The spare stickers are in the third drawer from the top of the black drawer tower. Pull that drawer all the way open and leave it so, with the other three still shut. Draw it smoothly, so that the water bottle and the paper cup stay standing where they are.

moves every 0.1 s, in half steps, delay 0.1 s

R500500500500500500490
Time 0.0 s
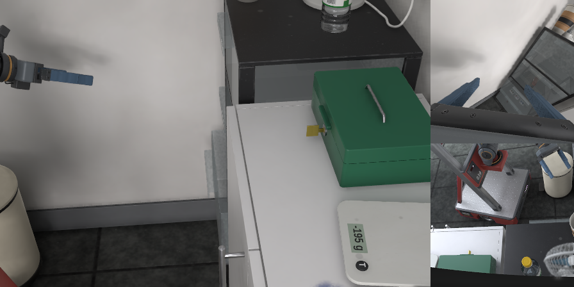C538 R408687567571548552568472432128e354576459

R504510496496500498500
R513524493490500495481
R523542490483500490500
R530556487477500486477
R536570486472502483500
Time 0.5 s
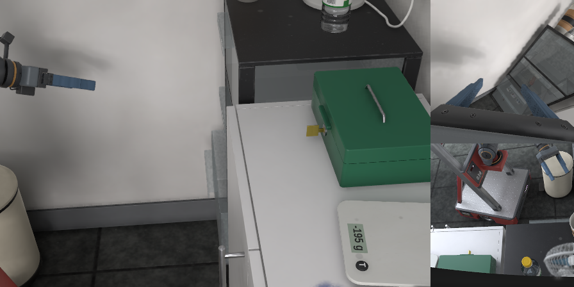C538 R412695565574549546566461436099e355577468

R544576483468502481491
R550580481466500480500
R550578481466500480490
R552580483468500481500
R556580484468500481490
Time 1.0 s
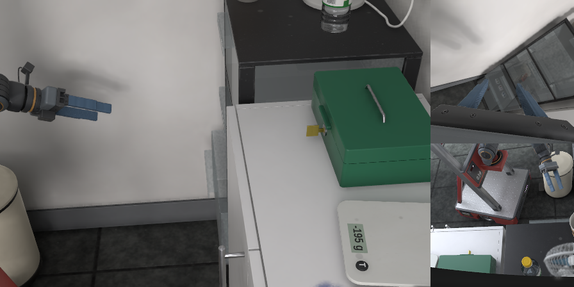C538 R425716561583547532557433452080e360586495

R562580482466500480500
R566578483466500480491
R572578485468502479500
R578578486470502479493
R582574486472500479500
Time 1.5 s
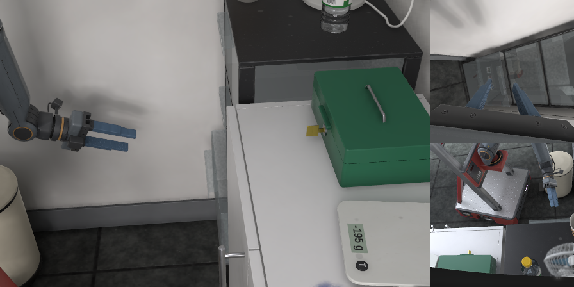C538 R443737557591538518542413475054e373607520

R586570487474500479500
R587564491476502479500
R589560491478504480500
R589554493482504478500
R583544497486502478500
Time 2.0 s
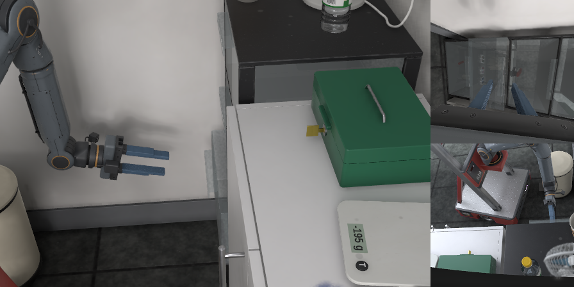C538 R466753554597523509524403495054e391632533

R571534497488502483500
R555522498491502487500
R532512499497500492500
R514504501
R502498500
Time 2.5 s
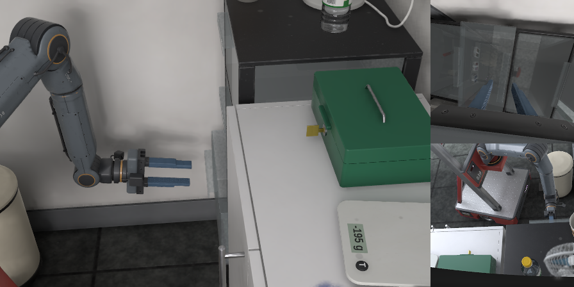C538 R479759553599514507514401501054e401645535

hold
hold
R516500504
R540504506
R556506506
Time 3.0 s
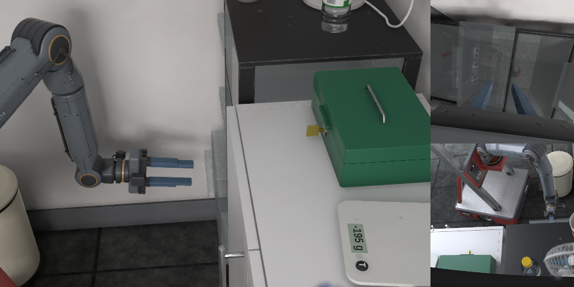C538 R484760554599514507514401501054e403645534

R558506506
R546504507
R534502504
R518502502
hold
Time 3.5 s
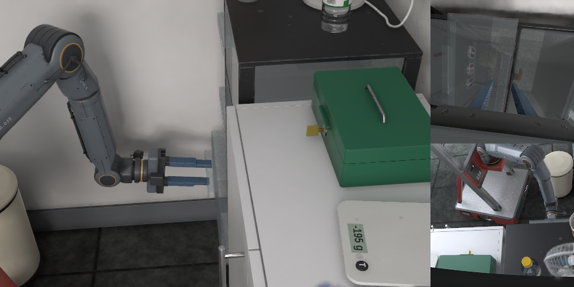C538 R493761555599514507514401501054e410648530

hold
R500498500500500500460
R500498500500500500460
R500500500500500500460
R500500500500500500460
R500500500500500500472
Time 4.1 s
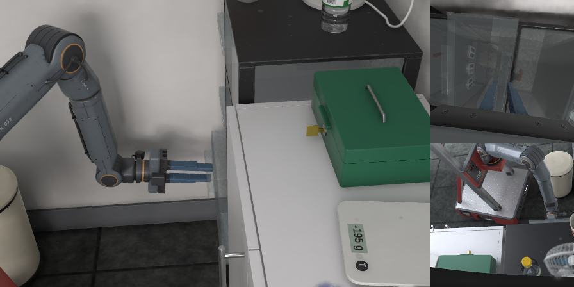C538 R493761555599514507514401501025e410648530

hold
hold
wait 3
R498500500
R490500499
R480500498
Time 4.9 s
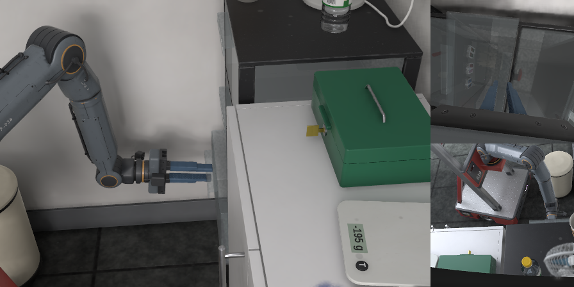C538 R493761555599513507513401501025e410648531

R466500498
R452500497
R434500495
R420500494
R412500495
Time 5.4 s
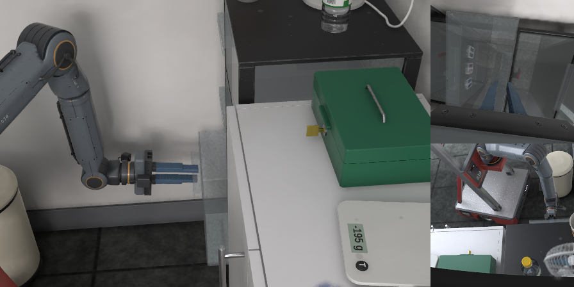C538 R479760554599512507512401501025e401648536

R408500494
R408502494
R406502494
R406502494
R406502494
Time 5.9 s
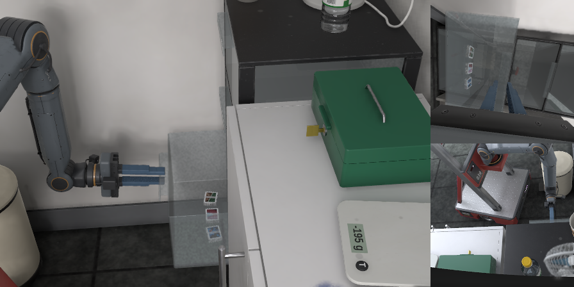C538 R455760552599511506511401501025e383647543

R412502497
R418502495
R428502496
R438502497
R454502499
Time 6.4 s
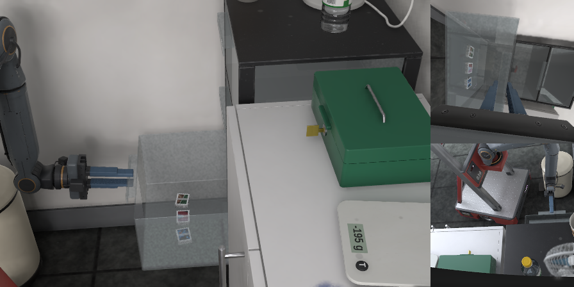C538 R435760551599511506511401501025e364647547

R466502500
R476502501
R482502502
R488502503
R492502501
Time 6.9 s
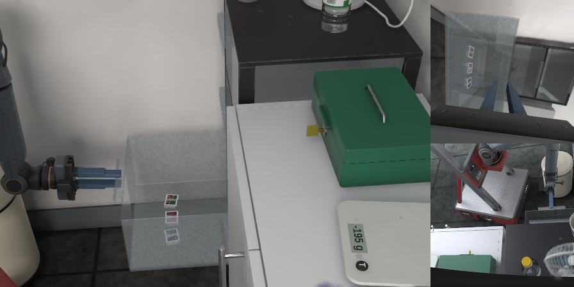C538 R429760550599511506511401501025e359647547

hold
hold
R496502502502500504529
R498502502
hold
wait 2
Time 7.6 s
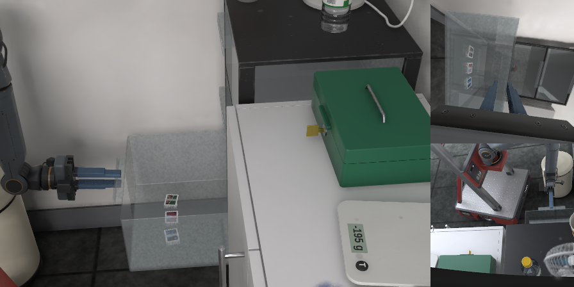C538 R429761550599511506511401501046e358647547

R502500500
R502500500500500502500
R502500498
R502500498
R500500500
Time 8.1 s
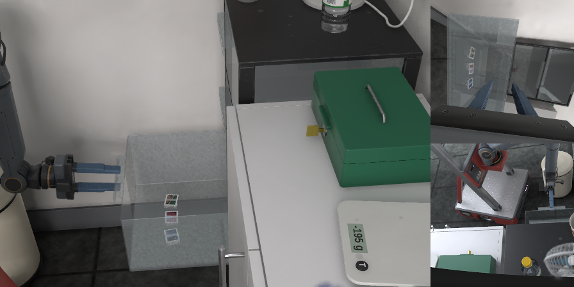C538 R429761550599513506513401501054e359646547

hold
hold
hold
R488498499
R474496499500500502500
R458490498499500508500
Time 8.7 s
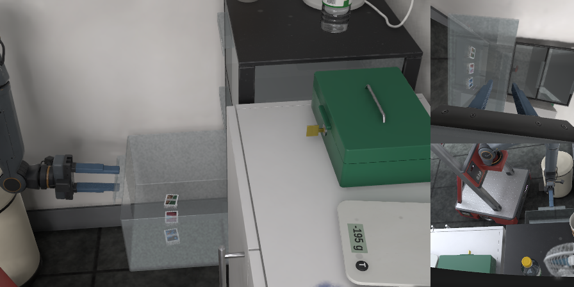C538 R426760550599513506513401501054e356645547

R450486497499500514500
R450474497498500518500
R454464497498500520500
R464460496500500518500
R476468497499500514500
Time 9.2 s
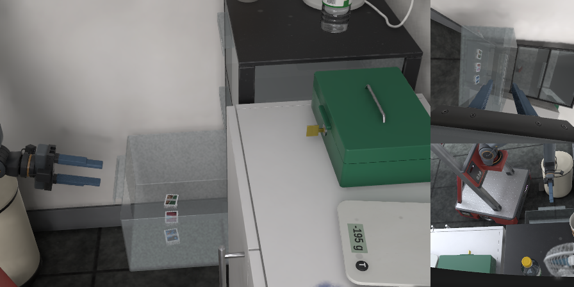C538 R414753549596528507528404502054e347628539

R488482499499500508500
R496492500
hold
R500500500500502500500
hold
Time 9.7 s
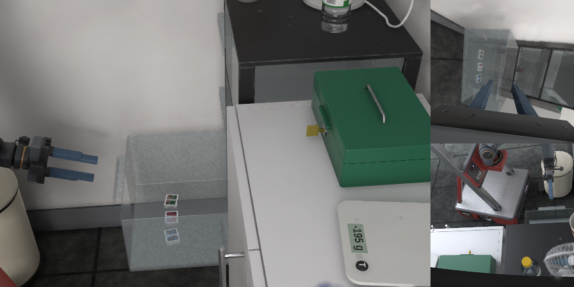C538 R413751549595532507532405502054e346623536

hold
hold
hold
hold
hold
